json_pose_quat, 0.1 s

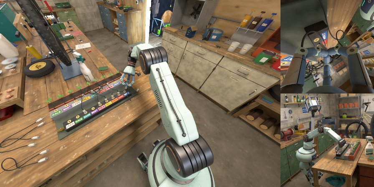R 495 -44 985, -42 61 -67, -61 36 71, 1, tips 0 -7 129, 9 4 132, -9 3 132. Base. Camera 35 165 1510, 50 -37 -78, -60 -80 0
{"arm": {"position": [0.495, -0.044, 0.985], "rotation": [0.058, 0.399, -0.823, -0.401], "gripper": 0.001, "thumb": [0.000, -0.007, 0.129], "index": [0.009, 0.004, 0.132], "middle": [-0.009, 0.003, 0.132]}, "base": [0.000, 0.000, 0.000]}

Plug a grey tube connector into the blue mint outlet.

{"arm": {"position": [0.510, -0.028, 0.985], "rotation": [0.068, 0.420, -0.816, -0.393], "gripper": 0.000, "thumb": [0.000, -0.001, 0.126], "index": [-0.005, -0.003, 0.121], "middle": [0.005, -0.003, 0.121]}}
